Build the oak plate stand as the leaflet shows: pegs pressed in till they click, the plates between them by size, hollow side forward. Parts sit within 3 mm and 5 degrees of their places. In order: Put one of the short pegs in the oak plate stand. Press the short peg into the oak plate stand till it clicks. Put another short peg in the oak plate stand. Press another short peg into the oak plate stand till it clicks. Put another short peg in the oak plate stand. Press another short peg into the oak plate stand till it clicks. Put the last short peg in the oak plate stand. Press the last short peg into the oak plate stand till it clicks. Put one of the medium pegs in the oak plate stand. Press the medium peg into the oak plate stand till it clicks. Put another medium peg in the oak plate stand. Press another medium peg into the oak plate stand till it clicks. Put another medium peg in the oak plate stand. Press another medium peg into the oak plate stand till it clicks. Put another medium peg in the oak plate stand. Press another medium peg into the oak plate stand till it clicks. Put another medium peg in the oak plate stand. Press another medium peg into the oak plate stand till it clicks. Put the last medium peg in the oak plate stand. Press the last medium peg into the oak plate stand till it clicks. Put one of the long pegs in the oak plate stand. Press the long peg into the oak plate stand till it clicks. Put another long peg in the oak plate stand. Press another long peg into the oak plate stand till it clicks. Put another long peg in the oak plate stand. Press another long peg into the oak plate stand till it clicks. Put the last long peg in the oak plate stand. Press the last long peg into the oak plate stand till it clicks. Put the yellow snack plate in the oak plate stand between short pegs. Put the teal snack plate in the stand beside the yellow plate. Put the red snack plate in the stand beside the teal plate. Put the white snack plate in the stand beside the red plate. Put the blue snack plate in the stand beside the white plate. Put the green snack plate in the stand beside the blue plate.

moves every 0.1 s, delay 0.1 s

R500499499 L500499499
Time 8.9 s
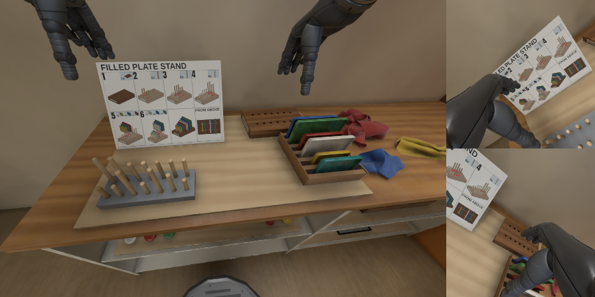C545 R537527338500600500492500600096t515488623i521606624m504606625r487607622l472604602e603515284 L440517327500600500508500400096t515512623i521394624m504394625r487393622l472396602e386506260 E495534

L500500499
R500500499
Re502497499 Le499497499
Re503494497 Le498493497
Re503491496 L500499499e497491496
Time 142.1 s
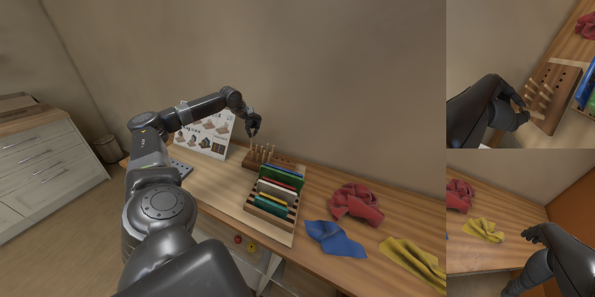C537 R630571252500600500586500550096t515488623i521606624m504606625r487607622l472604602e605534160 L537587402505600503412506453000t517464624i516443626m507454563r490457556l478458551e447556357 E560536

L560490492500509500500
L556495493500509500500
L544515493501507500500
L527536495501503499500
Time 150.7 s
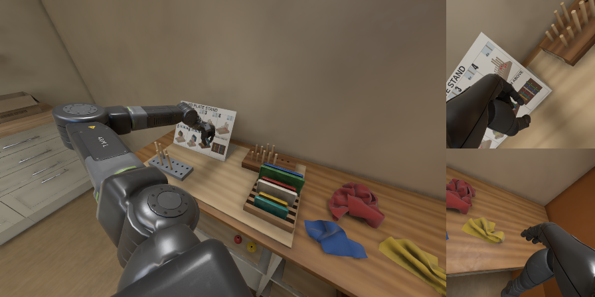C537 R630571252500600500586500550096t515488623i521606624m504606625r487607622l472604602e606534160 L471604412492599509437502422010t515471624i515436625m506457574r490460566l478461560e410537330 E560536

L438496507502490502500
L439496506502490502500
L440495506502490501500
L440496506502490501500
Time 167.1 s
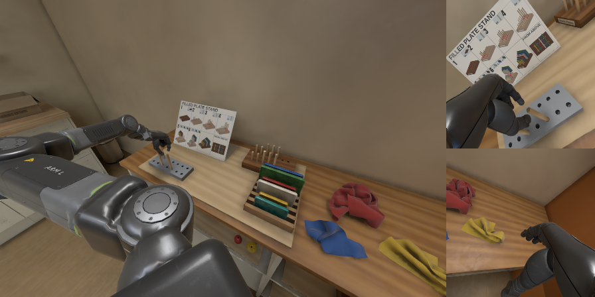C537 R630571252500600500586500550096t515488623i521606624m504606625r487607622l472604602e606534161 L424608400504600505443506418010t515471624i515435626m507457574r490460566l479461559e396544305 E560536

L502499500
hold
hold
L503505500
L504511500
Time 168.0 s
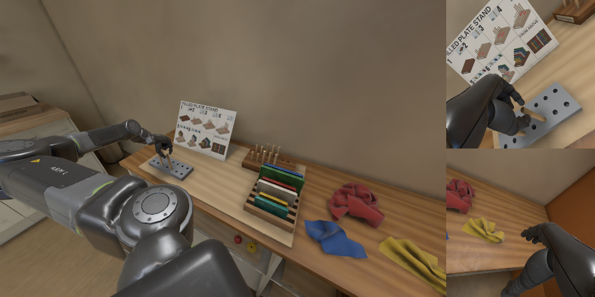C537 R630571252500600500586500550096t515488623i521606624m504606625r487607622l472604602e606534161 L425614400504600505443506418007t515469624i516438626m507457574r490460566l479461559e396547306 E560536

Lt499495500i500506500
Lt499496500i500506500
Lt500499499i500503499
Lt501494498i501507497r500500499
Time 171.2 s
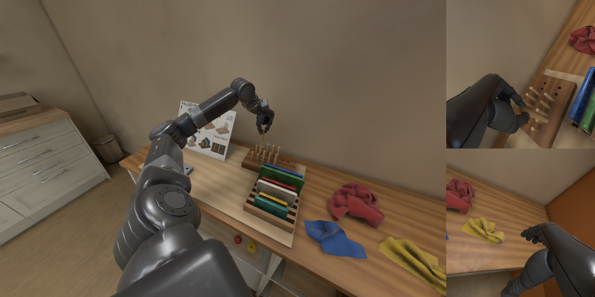C537 R630572252500600500586500550096t515488623i521606624m504606625r487607622l472604602e605534160 L548579396506600502410506457001t515466624i516443626m507456565r490458558l478459553e458566359 E560536

L562490496501509500500i502509497m500499498r500499499
L553503496501508500500t501490497i502510496l500499499
L538525497t501488496i502511496l500500499
L521546498t501487496i501512496r500500499
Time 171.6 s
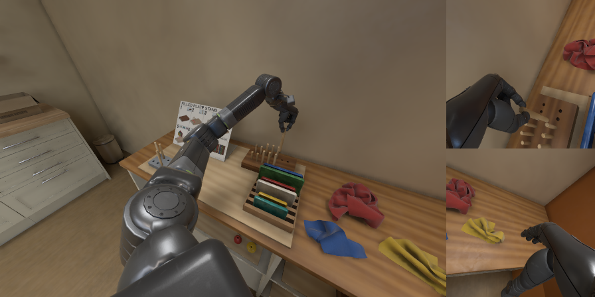C537 R630572252500600500586500550096t515488623i521606624m504606625r487607622l472604602e605534160 L568581396505600502406506466001t516465624i517444625m507455563r490457557l478458552e479569360 E560536

L507557499i502513495
L500552499t501486496i502514495m500500499
L498541499e488513497
L499525499
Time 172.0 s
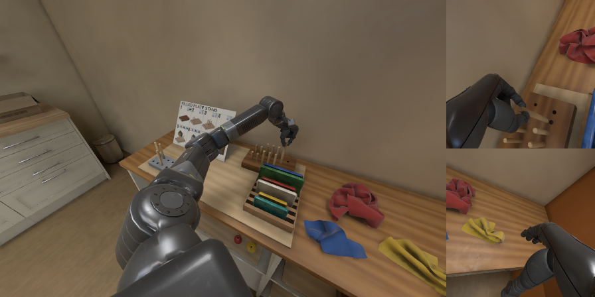C537 R630572252500600500586500550096t515488623i521606624m504606625r487607622l472604602e605534160 L570601395505600502406506466001t515465624i516443626m507455563r490457556l478459551e477577358 E560536

Lt502486495
hold
hold
hold
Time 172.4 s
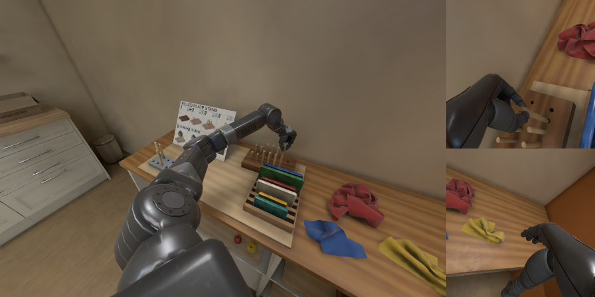C537 R630572252500600500586500550096t515488623i521606624m504606625r487607622l472604602e605534160 L570604396506600502406506466001t515465624i516443626m507455563r490457556l478459551e476577358 E560536

hold
hold
L498498498
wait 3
L500500498
L501502498499500499500
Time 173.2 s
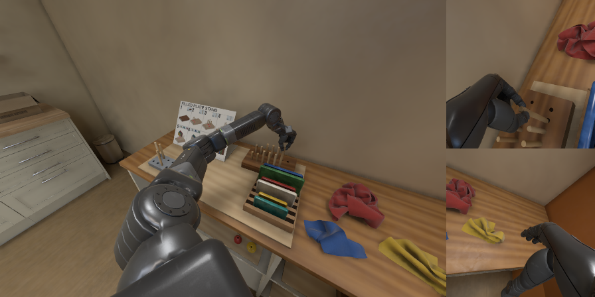C537 R630572252500600500586500550096t515488623i521606624m504606625r487607622l472604602e605534160 L570604395506600502406506466001t515465624i516443626m507455563r490457556l478459551e475577358 E560536

L501503498
L500504499
L500504499
L500505499
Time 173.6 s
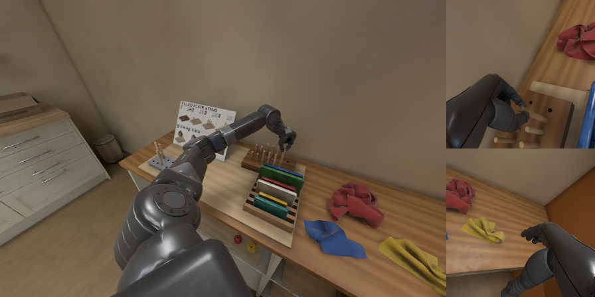C537 R630572252500600500586500550096t515488623i521606624m504606625r487607622l472604602e605534160 L570605395506600501406506466001t515465624i516443626m507455563r490457556l478459551e475578358 E560536

hold
hold
hold
L499501498
L499502498t501490497i502511496
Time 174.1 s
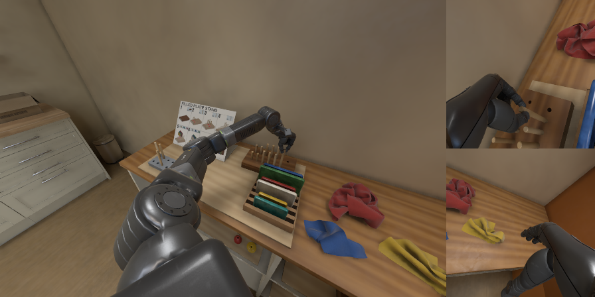C537 R630572252500600500586500550096t515488623i521606624m504606625r487607622l472604602e605534160 L571607395506600501406507466001t515465624i516443626m507455563r490457556l478459551e475579358 E560536

Lt501497499i501504499
Lt500501500i500499500
Lt500501500
Lt500501500i499498500
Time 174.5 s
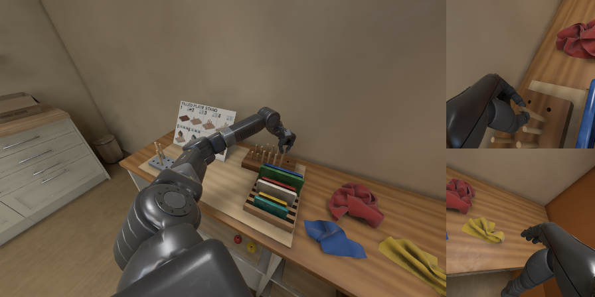C537 R630572252500600500586500550096t515488623i521606624m504606625r487607622l472604602e605534160 L570607395506600501406506466003t515466624i516442626m507455563r490457556l478459551e475579358 E560536

Lt500502500i499498500
Lt500505500i499493500m500500502r500501501l500501501
Lt500505500i499494499r500500503l500500503
Lt500502500i500496499m500501507r500501504l501501503
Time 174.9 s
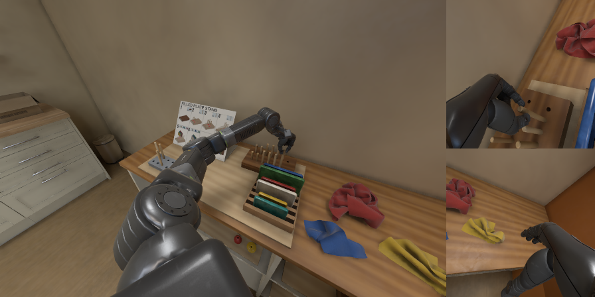C537 R630572252500600500586500550096t515488623i521606624m504606625r487607622l472604602e605534160 L570607395506600501406506466010t515470624i515436626m507455564r490458557l478459552e475579358 E560536

Li500499500m500503506r500502507l502503504
L500496499m499501507l501502505
L500487499m499500505r500501505
L500478499i500501500r500500502l500499503
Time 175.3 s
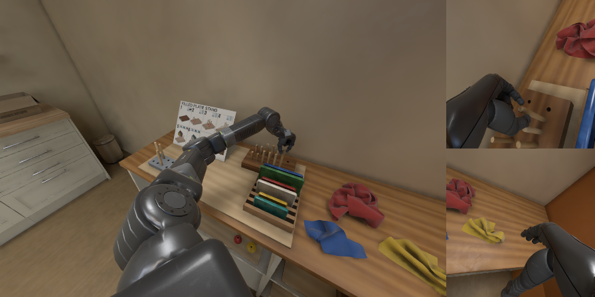C537 R630572252500600500586500550096t515488623i521606624m504606625r487607622l472604602e605534160 L570605395506600501406506466010t515471624i515435626m506457573r490460565l478461558e475578358 E560536

L501477499500500502500m500500502r500500502
L503484500500500504500r500500501
L508492502499500505500
L511497504499500504500
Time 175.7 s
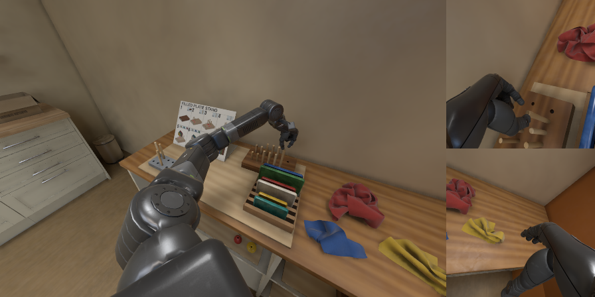C537 R630572252500600500586500550096t515488623i521606624m504606625r487607622l472604602e605534160 L572600396502600501406503466010t515471624i515435626m506457574r490460566l479461559e480576358 E560536

L510501502499500503500
L505505500
L500508500
L497511500
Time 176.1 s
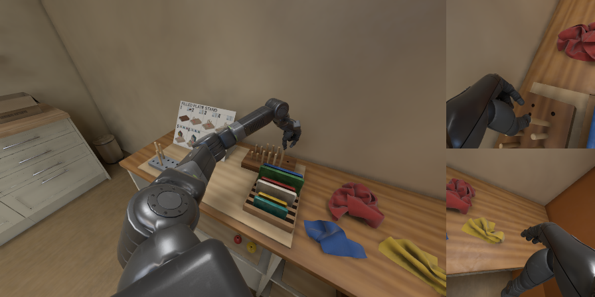C537 R630572252500600500586500550096t515488623i521606624m504606625r487607622l472604602e605534160 L574602396500600500406500466010t515471624i515435626m506457574r490460566l479461559e484576358 E560536

L496513501
L496517500
L497515501
L497514500t500502501
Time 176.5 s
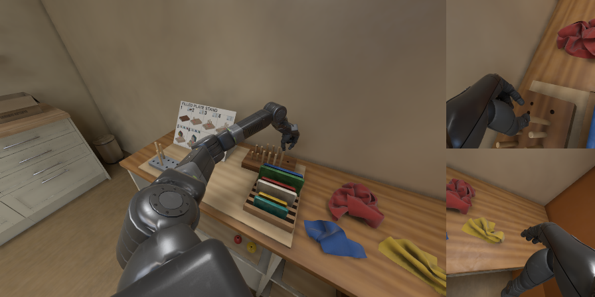C537 R630572252500600500586500550096t515488623i521606624m504606625r487607622l472604602e606534161 L574605397500600500406500466007t515468623i515435626m506457574r490460566l479461559e483577358 E560536

L498511500t500504501
Lt500505502
Lt500506502
Lt500506502
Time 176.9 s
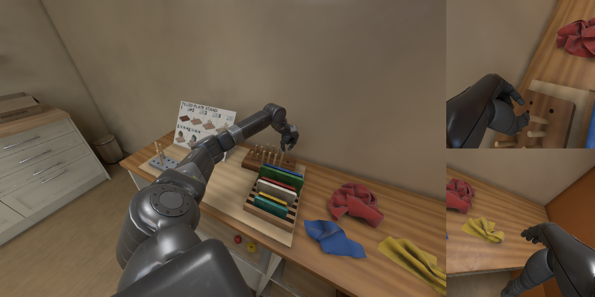C537 R630572252500600500586500550096t515488623i521606624m504606625r487607622l472604602e606534161 L574605397500600500406500466007t515468624i515435626m506457574r490460566l479461559e483577358 E560536

Lt500507502
L498506501t500507502
L496497501t500507502
L487490502500498500500t500507502
